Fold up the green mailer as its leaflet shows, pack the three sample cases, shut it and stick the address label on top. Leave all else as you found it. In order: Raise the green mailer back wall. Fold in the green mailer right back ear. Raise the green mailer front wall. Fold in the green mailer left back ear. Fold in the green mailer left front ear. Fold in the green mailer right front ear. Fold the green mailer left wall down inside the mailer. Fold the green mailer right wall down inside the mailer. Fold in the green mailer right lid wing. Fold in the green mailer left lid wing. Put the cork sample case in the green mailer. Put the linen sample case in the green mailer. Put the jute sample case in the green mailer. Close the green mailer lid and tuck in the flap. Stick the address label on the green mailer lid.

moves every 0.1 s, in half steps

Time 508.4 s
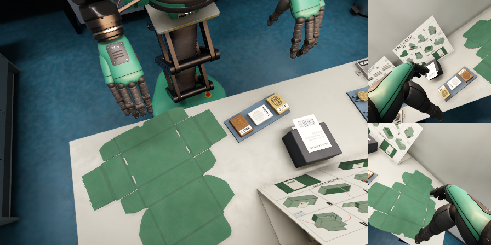C566 R469609320501600500537499407096t515488623i521606624m504606625r487607622l472604602e388574388 L559605354499600500463499593096t515512623i521394624m504394625r487393622l472396602e614583429

hold
hold
L499506497500504500500
L497514494501510503500e505522496
Re500500500 L496524491501518503500e507536495
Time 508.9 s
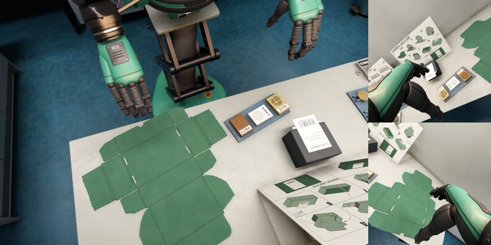C566 R469610320501600500537499407096t515488623i521606624m504606625r487607622l472604602e388574388 L558608353498600501468499595096t515512623i521394624m504394625r487393622l472396602e614585428

L496532486501522503500e509544496
L495538484498526504500e512556499
L497546485497530505500e511568501
L501550485495532504500e510572507
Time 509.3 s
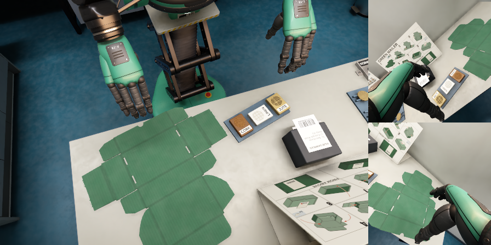C566 R469609319501600500537499407096t515488623i521606624m504606625r487607622l472604602e388574388 L557615350496600500485499599096t515512623i521394624m504394625r487393622l472396602e616596428

L504554484494530503500e510576515
L509554484490528502500e505576516
L514556487488526501500e505576525
L516554491489524499500e503570529
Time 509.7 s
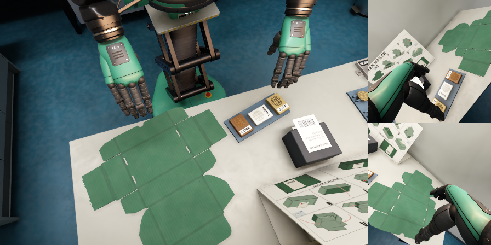C566 R469610319501600500537499407096t515488623i521606624m504606625r487607622l472604602e388574388 L559626347494600495506505600096t515512623i521394624m504394625r487393622l472396602e617612431

L517550493490520497500e500560530
L518544496490516497500e498552529
L517536498491514495500e499542527
L514530499493510496500e498532521
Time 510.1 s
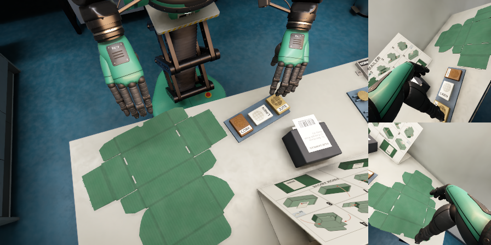C566 R470610320501600500537499407096t515488623i521606624m504606625r487607622l472604602e388574388 L563637346496599488520513597096t515512623i521394624m504394625r487393622l472396602e617624437

L510520498495506497500e497520514
L506510501e498512508
hold
L500500500
L500500500
hold
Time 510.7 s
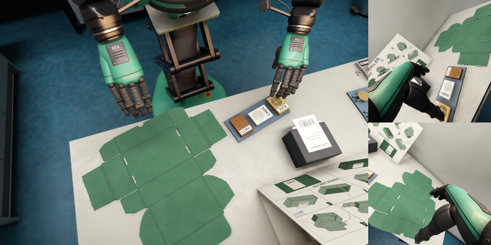C566 R469609319501600500537499407096t515488623i521606624m504606625r487607622l472604602e388574388 L564639345497599486522514597096t515512623i521394624m504394625r487393622l472396602e617627440

hold
R495500497501500498500
R486506492501500494500
R476514485504502488500e480540503
R470524479505500482500e477554506
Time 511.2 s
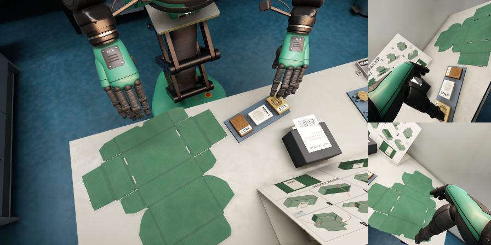C566 R467611318505600501537499407096t515488623i521606624m504606625r487607622l472604602e386579389 L564639346497599486522514597096t515512623i521394624m504394625r487393622l472396602e617627440

R474532477507498479500e477570501
R487544477509494475500e482588491
R507556479509488475500e492598482
R533562481507482474500e506602472 Le499502497
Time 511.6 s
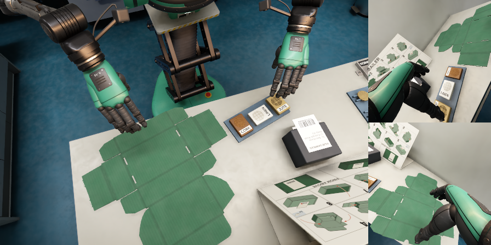C566 R464620313522597507541497409096t515488623i521606624m504606625r487607622l472604602e382596387 L564639346497599486522514597096t515512623i521394624m504394625r487393622l472396602e617626440

R560564489507476474500e521602461
R585556498505470478500e534592453
R603546507501468480500e546576448
R605538516499468486500e549562451
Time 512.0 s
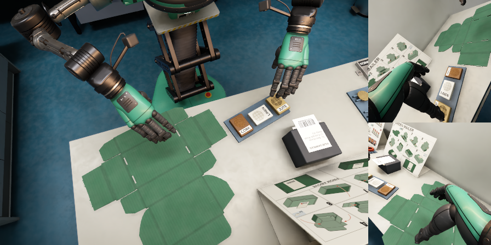C566 R481632312536592517558492419096t515488623i521606624m504606625r487607622l472604602e389616377 L564639345497599486522514597096t515512623i521394624m504394625r487393622l472396602e617627440

R600526522497470489500e549544456
R583518522498474492500e542530464
R561510517497482494500e532518474
R533504511497490496500
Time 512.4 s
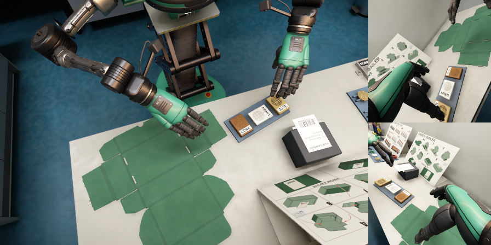C566 R498636316538590522571487430096t515488623i521606624m504606625r487607622l472604602e398623369 L564639345497599486522514597096t515512623i521394624m504394625r487393622l472396602e617627440

R511502506
R502500501
hold
hold
R499498502 L500498500
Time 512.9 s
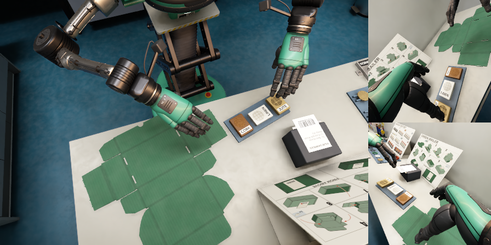C566 R501636317538590522572486432096t515488623i521606624m504606625r487607622l472604602e399624368 L564639345497599486522514597096t515512623i521394624m504394625r487393622l472396602e617627440

R499488502e508510502 L499488502e488510496
R499476502e519518503 L499476502e479514493
R500476500e525520504 L500476500e476514494
Re521522502 L500492500e480518494
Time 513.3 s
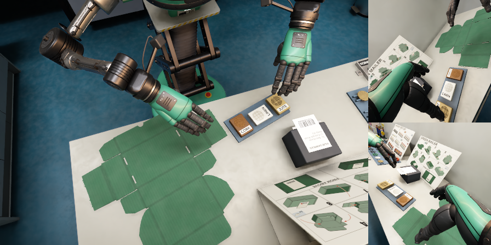C566 R501633317538590522572486432096t515488623i521606624m504606625r487607622l472604602e403627369 L564635346496599486522514597096t515512623i521394624m504394625r487393622l472396602e613629438

Le488516496
hold
hold
hold
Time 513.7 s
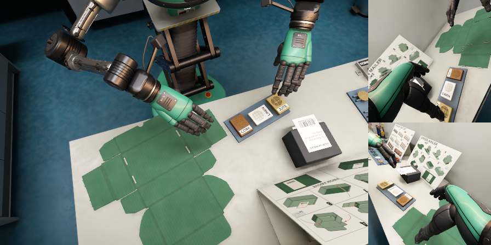C566 R501633317538590522572486432096t515488623i521606624m504606625r487607622l472604602e404628369 L564635345497599487522514597096t515512623i521394624m504394625r487393622l472396602e612631438

hold
B499497499
B497491498
B495483497
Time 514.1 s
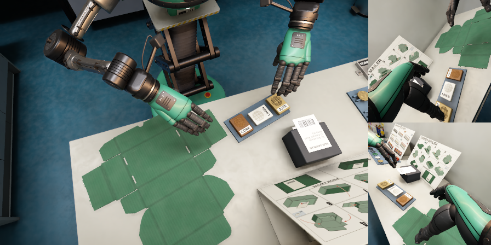C566 R500633317538590522572486432096t515488623i521606624m504606625r487607622l472604602e402628369 L563635345496599486522514596096t515512623i521394624m504394625r487393622l472396602e610631437

B494475496
B492468495
B490463494
B488458493
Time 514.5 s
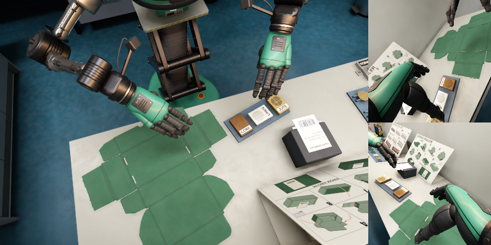C566 R487633315538590522571486431096t515488623i521606624m504606625r487607622l472604602e388628369 L551635343496599486523514596096t515512623i521394624m504394625r487393622l472396602e597631434

B487454492
B486451492
B486449492
B486448491
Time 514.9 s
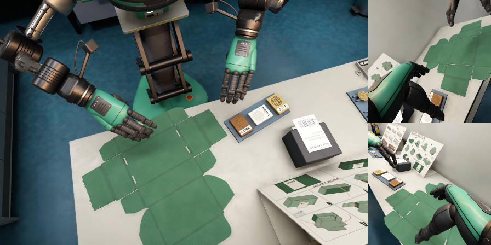C566 R460633313539590521569486429096t515488623i521606624m504606625r487607622l472604602e365628369 L524635339496599487526514596096t515512623i521394624m504394625r487393622l472396602e576631430

R500500500 B486448491
B486449491
B486450492
B487454492
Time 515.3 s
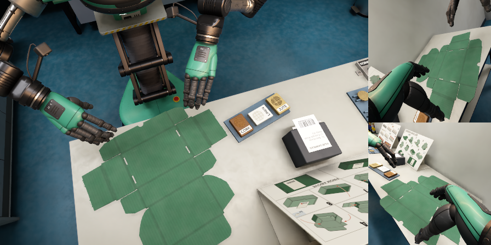C566 R433633312539590520568486428096t515488623i521606624m504606625r487607622l472604602e340628370 L499635336496599487528514595096t515512623i521394624m504394625r487393622l472396602e553631425

B488458493
B490464494
B492470495
B494476496
